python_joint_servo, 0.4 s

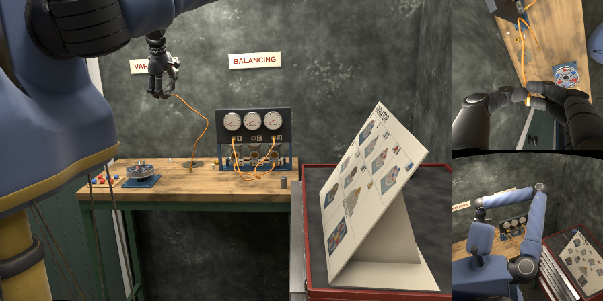R joints 106 21 -101 118 -71 -9 10, 702 75 337, 33 16 -93, -95 8 -32, 0, tips 0 -11 160, 15 6 161, -15 14 160. Torso joints 865. Base. Camera -548 -873 579, 83 47 -30, 47 -88 -7
arm.servo_j([1.857, 0.361, -1.766, 2.056, -1.241, -0.162, 0.173])
arm.gripper.move(0.000)
arm.move_thumb(0.000, -0.011, 0.160)
arm.move_index(0.015, 0.006, 0.161)
arm.move_middle(-0.015, 0.014, 0.160)
torso.move(0.865)
base.move(0.000, 0.000, 0.000)

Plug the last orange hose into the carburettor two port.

arm.servo_j([1.907, 0.415, -1.827, 2.107, -1.210, -0.139, 0.370])
arm.move_thumb(0.000, 0.010, 0.143)
arm.move_index(0.015, -0.012, 0.149)
arm.move_middle(-0.015, -0.003, 0.150)
torso.move(0.866)
